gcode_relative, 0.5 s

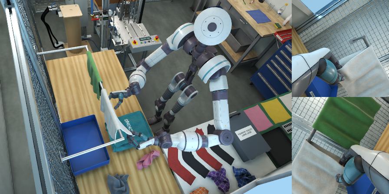R 770 51 377, 68 73 4, 73 -67 -8, 25, tips 21 35 153, 30 80 155, 6 80 154. L 762 293 382, 45 -89 4, -89 -45 8, 0, tips 21 -44 154, 29 -65 155, 5 -62 154. Base. Camera 1164 687 1669, -42 -39 -82, -84 51 19

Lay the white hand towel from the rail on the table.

T1 G91 G1 X2.9 Y3.1 Z-0.9 A0.0 B0.0 C0.0 S9.3
T1 M100 (thumb) 0.2 5.1 0.0
T1 M100 (index) 0.0 -6.9 0.1
T1 M100 (middle) 0.0 -7.2 0.1
